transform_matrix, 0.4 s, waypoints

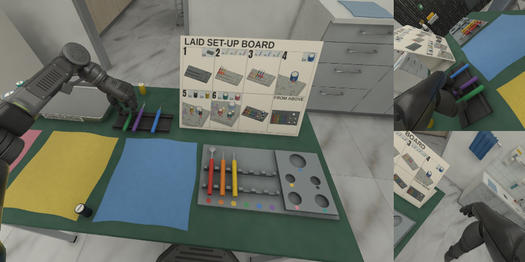R 410 -456 265, 0 0 -100, 100 0 0, 96, tips 15 -12 123, 21 106 124, 4 106 125, -13 107 122, -28 104 102. L 529 304 44, 0 -1 -100, 1 100 -1, 7, tips 15 -31 124, 15 -63 126, 7 -43 74, -10 -40 66, -22 -39 60. Base. Head 6 49. Camera 93 7 516, 62 7 -78, 10 -100 -1
right matrix: 0.001 1.000 0.002 0.410 1.000 -0.001 0.002 -0.456 0.002 0.002 -1.000 0.265; gripper: 0.096; thumb: 0.015 -0.012 0.123; index: 0.021 0.106 0.124; middle: 0.004 0.106 0.125; ring: -0.013 0.107 0.122; little: -0.028 0.104 0.102
left matrix: -1.000 0.013 -0.001 0.529 0.013 1.000 -0.008 0.304 0.001 -0.008 -1.000 0.044; gripper: 0.007; thumb: 0.015 -0.031 0.124; index: 0.015 -0.063 0.126; middle: 0.007 -0.043 0.074; ring: -0.010 -0.040 0.066; little: -0.022 -0.039 0.060
base: 0.000 0.000 0.000
head: 0.098 0.850

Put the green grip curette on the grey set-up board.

right matrix: 0.001 1.000 0.002 0.410 1.000 -0.001 0.003 -0.456 0.003 0.002 -1.000 0.265
left matrix: -1.000 0.013 -0.002 0.527 0.013 1.000 0.002 0.306 0.002 0.002 -1.000 0.024; gripper: 0.008; thumb: 0.016 -0.031 0.124; index: 0.016 -0.063 0.126; middle: 0.007 -0.044 0.074; little: -0.021 -0.039 0.060
head: 0.101 0.849
